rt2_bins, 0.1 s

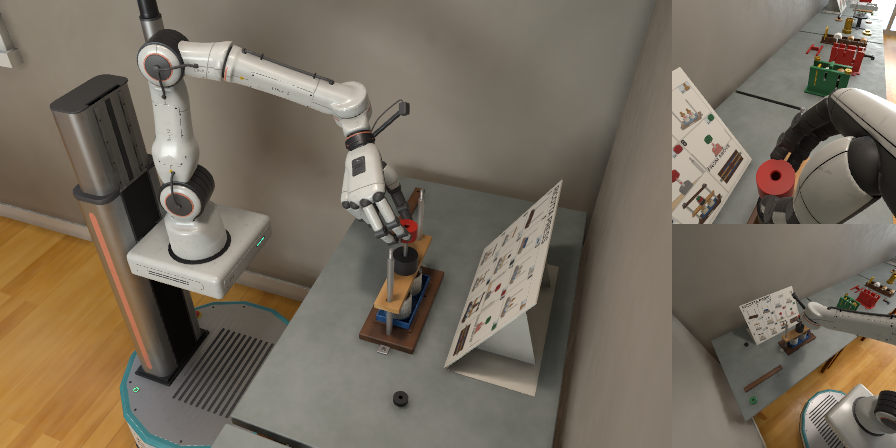R 637 -9 251, 53 4 -85, 8 -100 1, 39, tips 21 35 176, 33 96 178, 9 94 177, -14 61 79, -31 60 72. Base. Camera 914 -966 1055, -32 71 -62, 92 38 -4

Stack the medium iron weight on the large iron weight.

0 128 128 124 128 127 128 210 128 127 128 128 128 128 128 129 129 128 128 128 128 128 128 128 128 128
